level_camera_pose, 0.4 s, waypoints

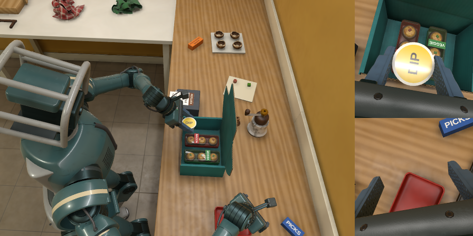R 269 925 288, 47 82 33, 53 3 -85, 96. L 59 893 620, 66 75 -4, -5 0 -100, 55. Base. Camera 1054, 1 81 59, 100 -1 0
R567731322547582533553503415096 L515723405566575496495500400055 B500500500

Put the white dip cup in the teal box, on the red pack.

R604738312550576542564500424096 L517725405566575496495500400051
